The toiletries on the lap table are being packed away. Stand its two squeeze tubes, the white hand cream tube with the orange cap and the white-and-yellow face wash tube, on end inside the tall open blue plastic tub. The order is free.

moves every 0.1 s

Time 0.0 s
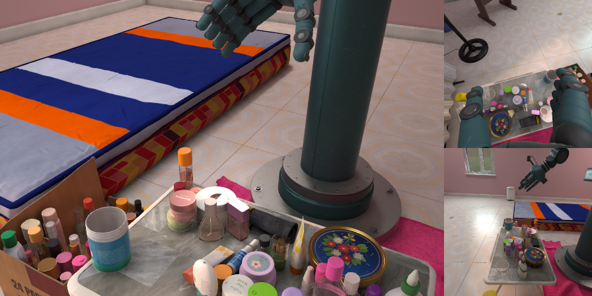C531 R517537384454569444427506568126t500424645i535574647m512574647r488574647l465574647

Rt500501500i500499500m500499500r500499500l500499500
Rt500496497i500497500m500497500r500497500l500497500
Rt500508503i500490503m500482505r500482505l500482505
Rt500518506i500489503m500482505r500482505l500482505
Rt500520506i500489502m500481504r500481504l500481504
Rm500481502r500481502l500481502
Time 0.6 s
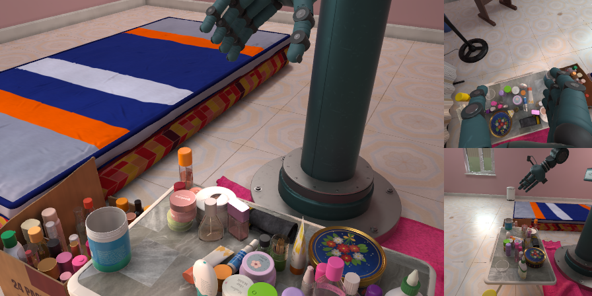C531 R517537384454569444427506568102t500435648i535562649m512555651r488555651l465555651

Rt500512502i500494500m500484501r500484501l500481501
Rt500511501i500494500m500487500r500487500l500481500
Rt500510501i500494500m500491499r500491499l500482499
Rt500511500i500494500m500493499r500493499l500482498
Rt500511499i500494499m500494498r500494498l500482496
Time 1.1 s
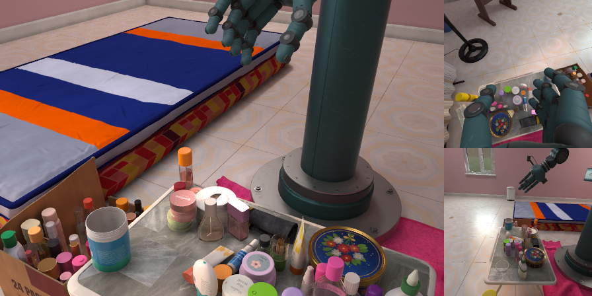C531 R517537384454569444427506568068t500449650i535553650m512536652r488536652l465527652

Rt500512499i500495499m500495498r500495498l500482496
Rt500512498i500495499m500495498r500495498l500483495
Rt500512497i500495499m500495498r500495498l500483494
R501502500t500511496i500495498m500495497r500495497l500484492
R503511500502497500500t500511496i500495499m500495498r500495498l500484492
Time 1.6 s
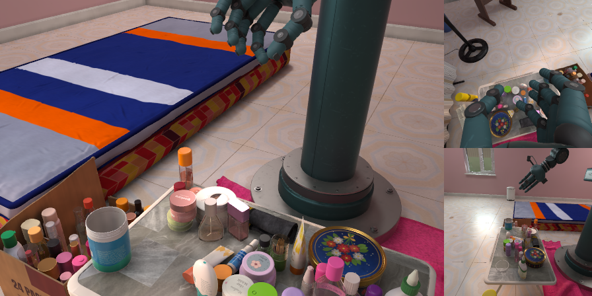C531 R517537384454569444427506568044t500465648i535544648m512527648r488527648l465500643

R505523501504495499500i500497499l500485491
R508537503507492498500l500488491
R512545504508490498500l500492493
R515550504508488498500t500502499l500495494
R516552505507487498500l500497495
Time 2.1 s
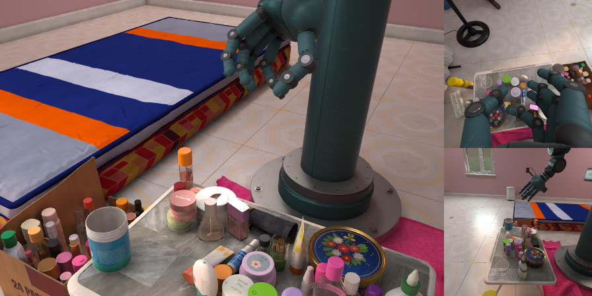C531 R521552385461575446419501559034t500472645i535541647m512524647r488524647l465484632

R516552506506486497500l500498495
R518551507506485497500l500498495
R519550508505485498500l500498495
R521550508504485498500l500498495
R521550509503485498500l500498495
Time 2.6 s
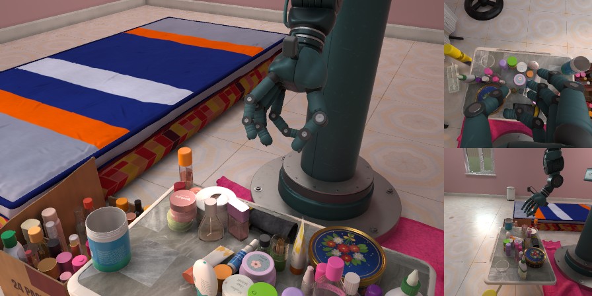C531 R531580389478582447407498536033t500473645i535541647m512524647r488524647l465480623

R522548508501485498500l500498495
R522546509500485498500l500499495
R521541509499486499500l500499495
R517532508499489499500l500499495
R512521505498493500500l500499495
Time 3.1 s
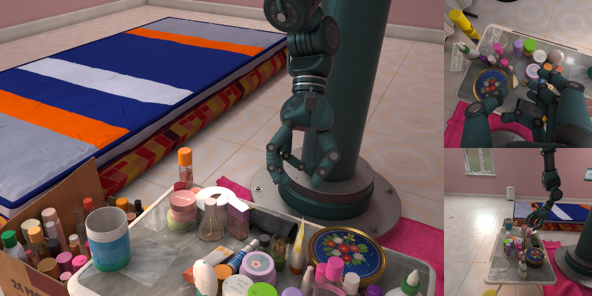C531 R540599393491583444401499516033t500473645i535541647m512524647r488524647l465478616

R506511503499496500500l500500495
Rl500500495
Rl500500495
Rl500500495
Rl500500498
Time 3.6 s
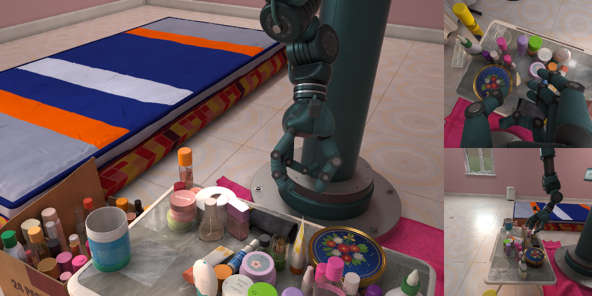C531 R543603394493582443401500511033t500473645i535541647m512524647r488524647l465477607

R500506497l500500498
R500517492l500500498
R500525489
R499527487499500499500l500500498
R500525489l500500498
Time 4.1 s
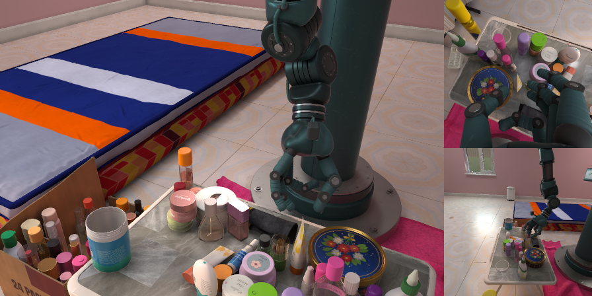C531 R543613390494582443401501511033t500473645i535541647m512524647r488524647l465477604

R499522490l500500498
R499519492l500500498
R499517493l500500498
R500512495l500500498
R500506497l500500498
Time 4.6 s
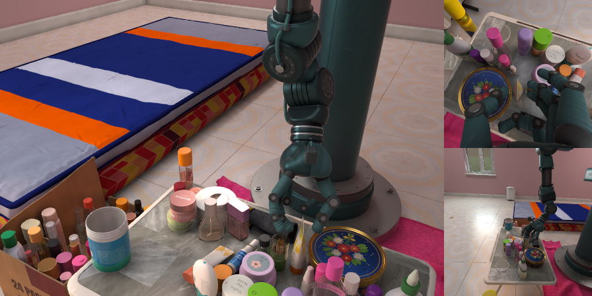C531 R542621386494582443401501511033t500473645i535541647m512524647r488524647l465478601

hold
Rl500501498
hold
Rt500505501m500497501r500497501l500501498
Rt500507500m500493499r500493499
Rt500507499m500493498r500493498l500500499
Rt500508499m500493498r500493498
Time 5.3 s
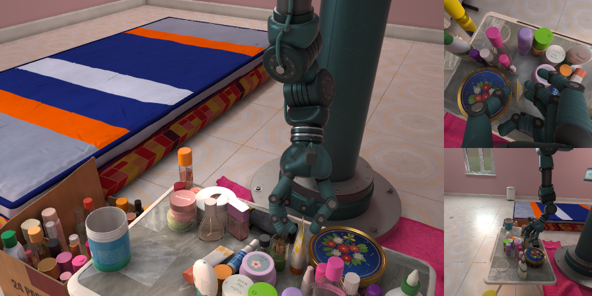C531 R542621386494582443401501511023t500478645i535541647m512519646r488519646l465479598

Rt500508499m500494498r500494498
Rt500508499m500495499r500495499
Rt500508499m500495499r500495499
Rt500508499m500495499r500495499
Rt500508498m500495499r500495499
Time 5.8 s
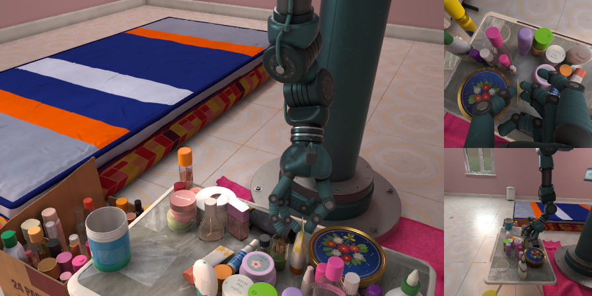C531 R542621386494582443401501511005t500487643i535541647m512511644r488511645l465478598

Rt500508498m500495499r500495499
Rt500508498m500495499r500495499
Rm500494498r500495498
Rm500494497
R500500500t500507497m500494497
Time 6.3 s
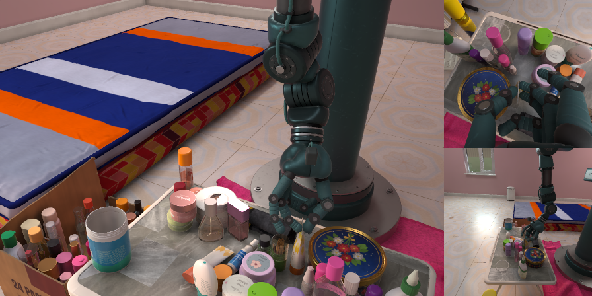C531 R542621386494582443401501511001t500490644i535541647m512509644r488510645l465478598

R500492500
R500479500m500494497
R500463499
R500450500
R497443500500501500500
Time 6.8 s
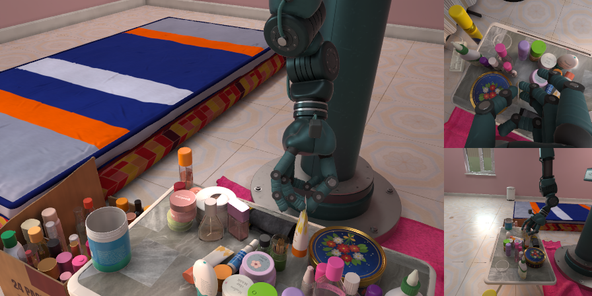C531 R542606386494582443401501511000t500491644i535541647m512508644r488510645l465478598

R492442500500502500500
R479451500501505500500
R463465501501508501500
R449482502501512501500
R442493502501514501500
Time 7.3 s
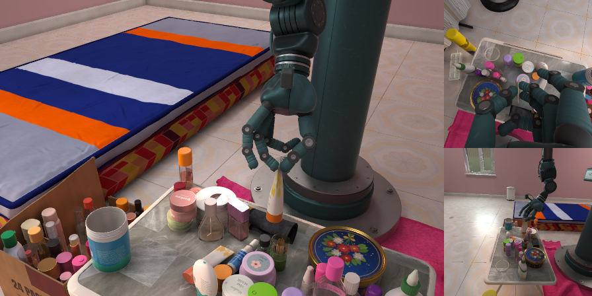C531 R527588387486582445403500523000t500491644i535541647m512508644r488510645l465478598

R439500502501514501500
R439501502500514502500
R439502503501514502500
R441501502501514502500
R440501502501515502500
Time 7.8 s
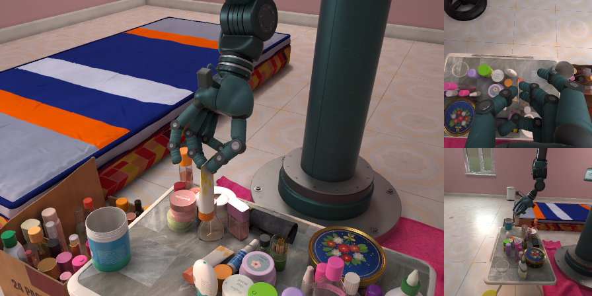C531 R497588387472582450411497545000t500491644i535541647m512508644r488510645l465478598

R440501502501515502500
R440501502501514501500
R439501502501514501500
R440501502500514502500
R441501502501515502500
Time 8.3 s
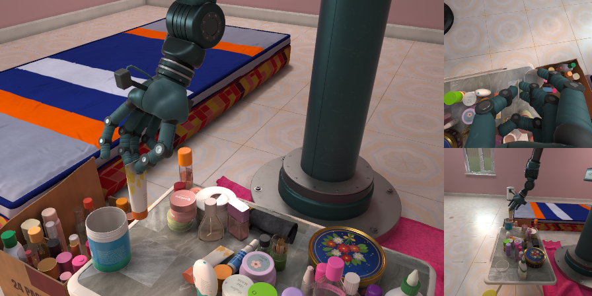C531 R467589388460582459424495565000t500491644i535541647m512508644r488510645l465478598

R447501502501513502500
R456501501501511501500
R469501501500507501500
R481500500500505501500
R491500501
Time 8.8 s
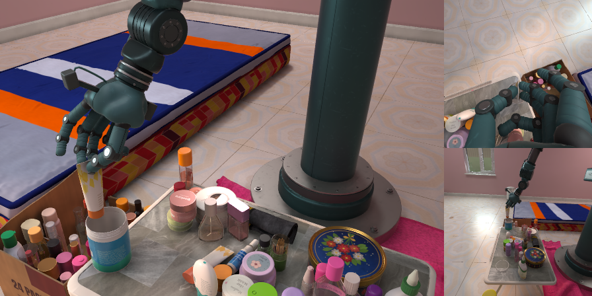C531 R451590388454582466434494575000t500491644i535541647m512508644r488510645l465478598

hold
hold
hold
R502511500499500497500
R504523500498500495500
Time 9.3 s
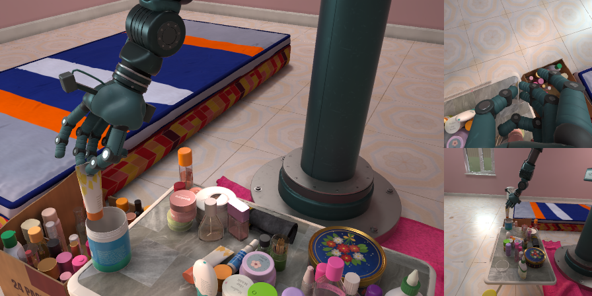C531 R450592388455583466435496576000t500491644i535541647m512508644r488510645l465478598

R503534501498500496500
R502537500
R500540500
R500540500
R500537500
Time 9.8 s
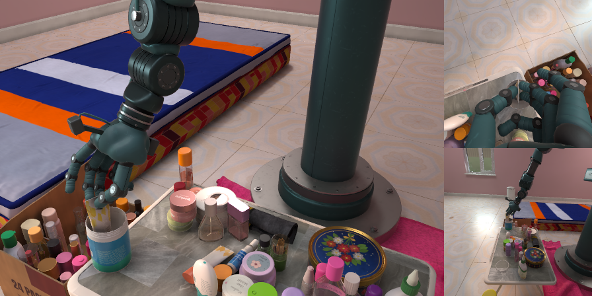C531 R451611388457583465435498576000t500491644i535541647m512508644r488510645l465478598

R500532500
R500524500
R500517500
R500508500
hold
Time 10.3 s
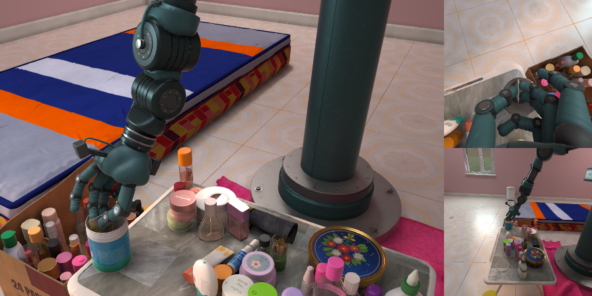C531 R451620388457583465434498576000t500491643i535541647m512508644r488510645l465478598

hold
Rt500496499m500503500r500503500
hold
Rt500496499
R500500500500500499500t500496499m500503500r500503500
Rt500494501m500503500r500503500
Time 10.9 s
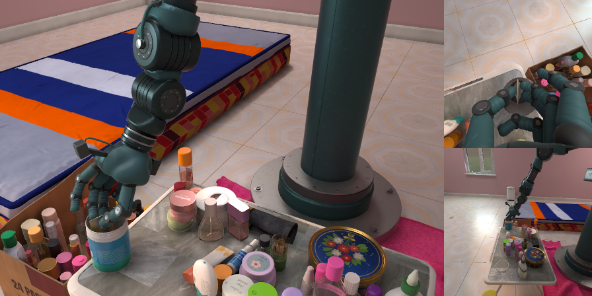C531 R451620388457583465434498576006t500487643i535541647m512511644r488513645l465478598

Rt500493501m500503501r500503500
Rr500502501
Rt500496501m500500501
Rm500500501r500500501
Rr500500501
Rt500499501m500500501
Rm500501501
hold
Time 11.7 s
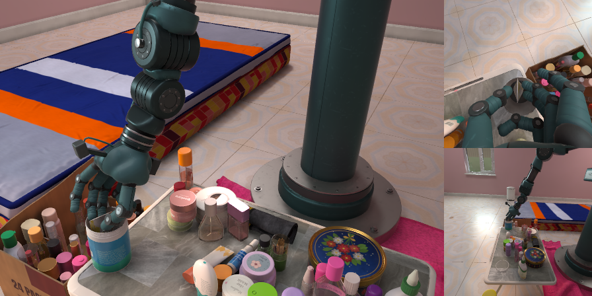C531 R451620388458583465434499576017t500480644i535541647m512514646r488517646l465478598

R501494501
R502483501
R506472501501499500500
R513466500502496499500
R523470497505493497500
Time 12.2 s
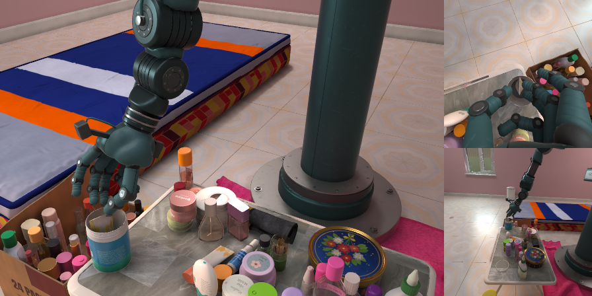C531 R454609389459584465432498573018t500480644i535541647m512515646r488517646l465478598

R532483492507489495500
R538497488509487494500
R540503487510486494500
R541506486510486495500
R542511487510486495500
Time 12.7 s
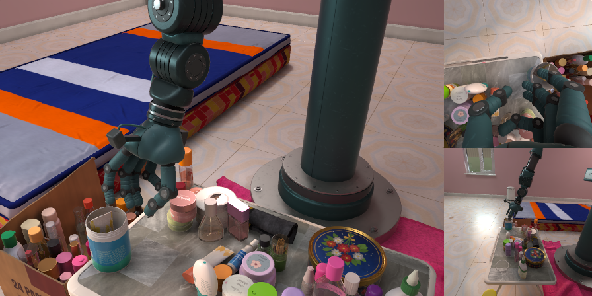C531 R473608383473592471418494556018t500480644i535541647m512515646r488517646l465478598

R542518488508489495500
R538524489505493497500
R531525491502496498500
R522522494
R513514496
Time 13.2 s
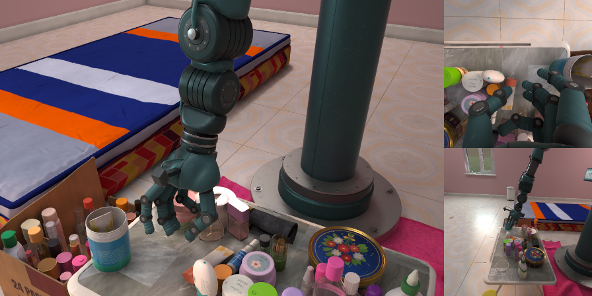C531 R489618379480595475412494548018t500480644i535541647m512515646r488517646l465478598

R506508499
hold
R500500500
hold
Rt500489500i500492500m500509500r500498500
Rt500482500
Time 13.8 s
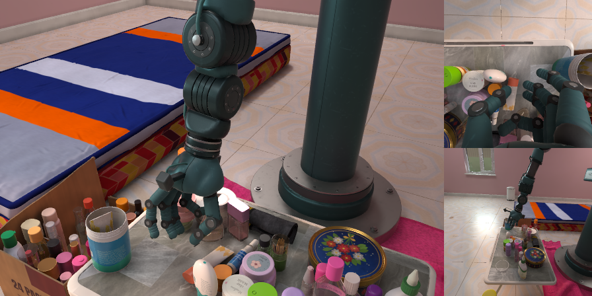C531 R490620379480595475412494548020t500478645i535539647m512517646r488516646l465478598

Rt500482500m500510500
hold
Rm500503500
hold
hold
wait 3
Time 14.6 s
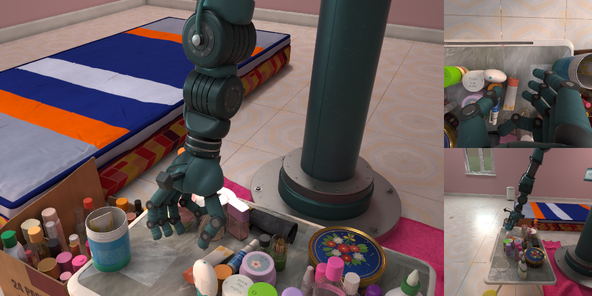C531 R490620379480595475412494548041t500461645i535533647m512526646r488515646l465478598

R502510502501501500500
R503521503
R504529504
R502531502
R501530501
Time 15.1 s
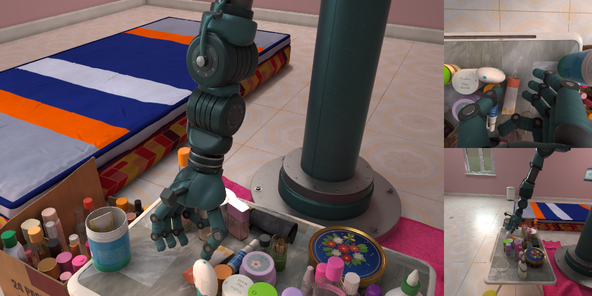C531 R491629380480595476413494549041t500461645i535533647m512526646r488515646l465478598

R500528500
R499524499
R498519499
R498514498
R498512498
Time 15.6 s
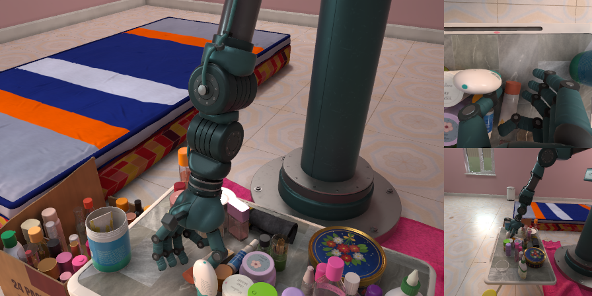C531 R490640380480595476413494549041t500461645i535533647m512526646r488515646l465478598

R499511499
R500511500t500499500
hold
hold
hold
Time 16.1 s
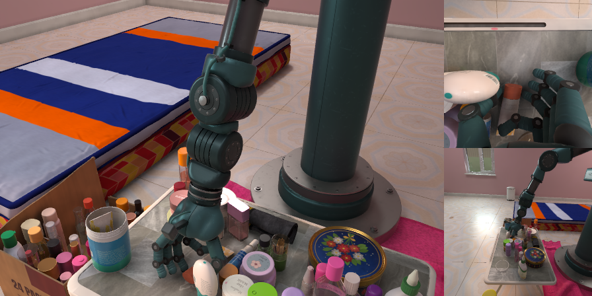C531 R490644380480595476413494549042t500461645i535533647m512526646r488515646l465478598

hold
Rt500506500
hold
Rt500506500
Rt500506500
Rt500506500
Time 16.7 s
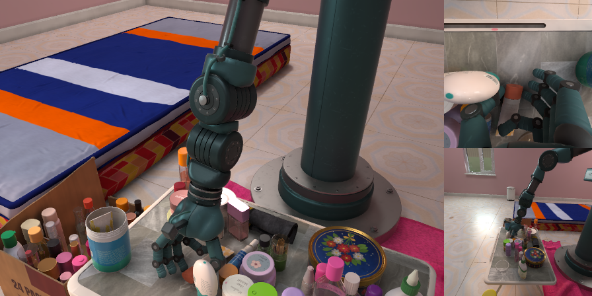C531 R490644379480595476413494549036t500466645i535533647m512526646r488515646l465478598

Rt500506500
Rt500506500
Rt500506499
Rt500507499
Rt500507498r500497500
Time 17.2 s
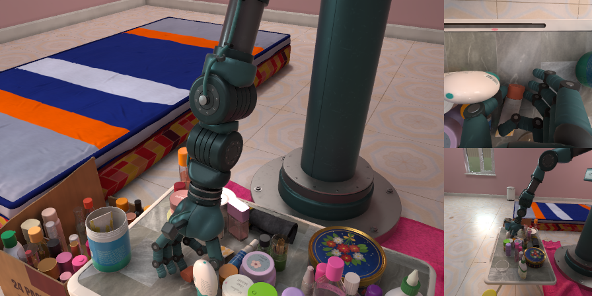C531 R490644379480595476413494549031t500472645i535533647m512526646r488517647l465478598

Rt500507498
Rt500507499r500496499
hold
hold
hold
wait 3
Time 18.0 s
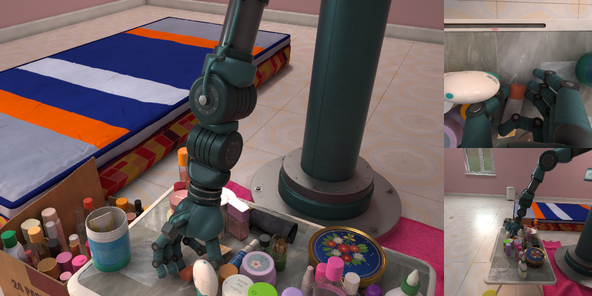C531 R490644379480595476413494549029t500475644i535533647m512526646r488519648l465478598

hold
R500491501
R501482501
R502475502
R503474503500500501500
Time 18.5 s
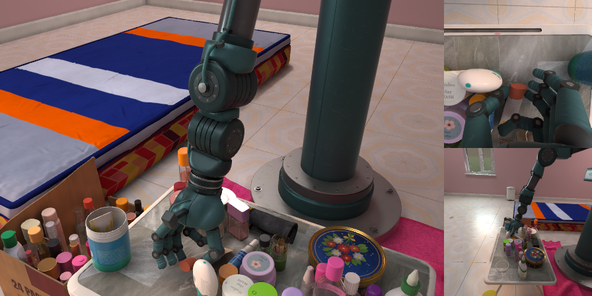C531 R490637380479595475413494549029t500475644i535533647m512526646r488519648l465478598

R503472503501500502500
R504470503501500503500
R505466504500501505500
R504460503499501508500
R502456502497501511500
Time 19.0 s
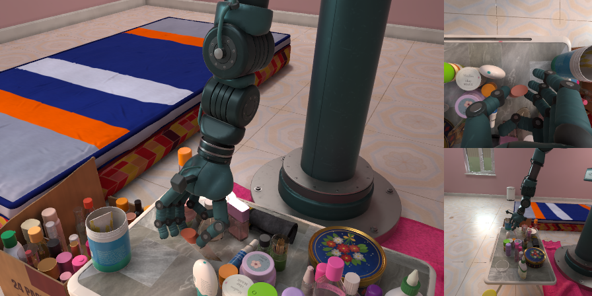C531 R492620382471592475414486550028t500476644i535533647m512526646r488519648l465478598

R500454502495501512500
R496455503492502513500
R491456503489502515500
R487459504486503516500
R484462505486503516500
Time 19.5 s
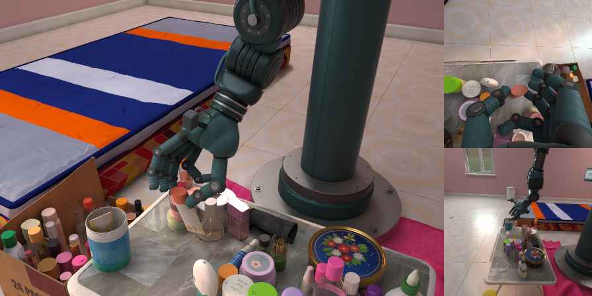C531 R489600383452579463420477555028t500476644i535533647m512526646r488519648l465478598

R477466507485503515500
R470471511486503515500
R462481516488503514500
R457490518490503512500
R453498521491503510500
